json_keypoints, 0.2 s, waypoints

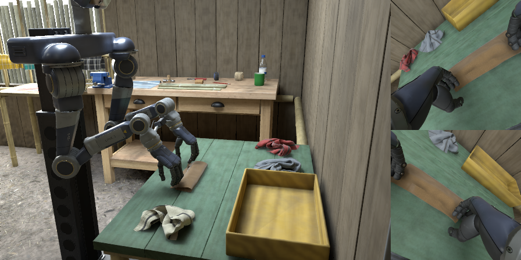R 376 -88 31, -13 7 -99, 99 1 -13, 30, tips 15 24 125, 21 69 126, 4 69 125, -13 70 121, -27 72 110. L 376 107 31, -12 -6 -99, -99 1 12, 30, tips 15 -24 124, 21 -69 126, 4 -69 126, -13 -70 122, -27 -71 109. Base. Camera 776 -1149 580, -26 92 -30, 97 26 -2
{"right": {"points": [390.9, -96.3, 149.6, 350.8, -88.4, 34.1, 400.2, -87.9, 27.7], "thumb": [14.8, 24.2, 124.6], "index": [21.1, 68.9, 125.7], "middle": [3.7, 69.2, 125.4], "ring": [-12.7, 69.8, 121.4], "little": [-27.5, 71.9, 109.6]}, "left": {"points": [390.9, 114.7, 149.7, 351.6, 107.4, 33.8, 401.1, 106.9, 27.8], "thumb": [14.8, -24.3, 124.2], "index": [21.0, -69.1, 125.7], "middle": [3.7, -69.4, 125.5], "ring": [-12.6, -69.7, 121.9], "little": [-27.4, -71.5, 109.2]}, "base": [0.0, 0.0, 0.000]}

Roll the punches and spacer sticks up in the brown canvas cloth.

{"right": {"points": [395.3, -95.9, 145.2, 355.2, -87.8, 29.6, 404.9, -87.3, 23.2], "thumb": [14.8, 25.0, 124.4], "index": [21.0, 68.8, 125.6], "little": [-27.3, 71.3, 109.6]}, "left": {"points": [396.2, 114.9, 146.2, 357.0, 107.4, 30.3, 406.6, 107.0, 24.3], "thumb": [14.7, -24.4, 124.7], "index": [21.0, -69.2, 125.6], "middle": [3.7, -69.5, 125.5], "ring": [-12.6, -70.0, 121.9], "little": [-27.4, -71.6, 109.3]}, "base": [-0.1, -0.1, 0.000]}
